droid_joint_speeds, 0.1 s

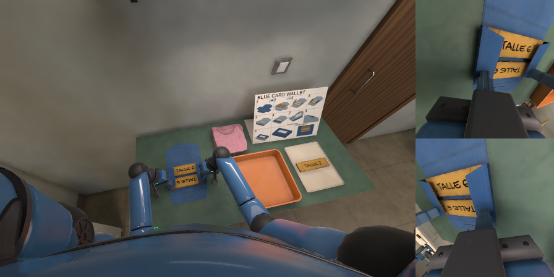R joints -28 7 82 23 -85 10, 407 51 38, -12 37 -92, 26 -88 -39, 0. L joints 19 -14 104 23 -91 -2, 358 221 39, 11 -37 -92, 26 -88 39, 0. Torso joints 797. Base. Camera 99 5 890, 54 4 -84, 7 -100 0

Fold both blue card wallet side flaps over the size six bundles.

[-0.07, 0.02, -0.08, 0.01, 0.08, 0.04, 1.00, -0.10, 0.00, -0.05, 0.01, 0.09, 0.06, 1.00, -0.001, 0.000, 0.000, 0.00]
